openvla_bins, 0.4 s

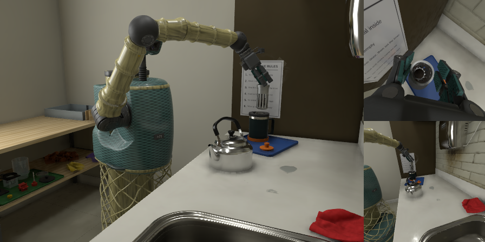R 399 -195 1428, 60 79 15, -3 21 -98, 58. Camera 407, 0 -98 -21

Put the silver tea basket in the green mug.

117 152 128 128 128 128 111
